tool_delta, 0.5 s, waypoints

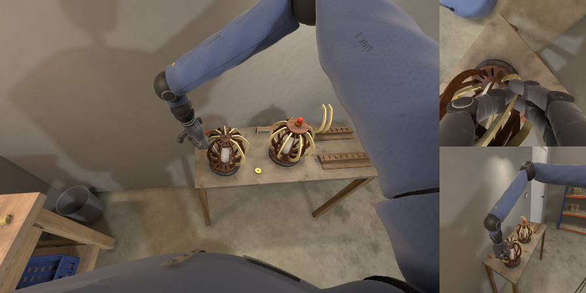R -85 686 525, 20 97 10, -72 8 69, 0, tips 0 -8 175, 15 3 175, -15 9 178. Base. Head 8 53. Camera 865, 0 80 60, 100 0 0

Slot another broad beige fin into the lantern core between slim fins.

R501500503t500501500i500499500m500499500 B500500500
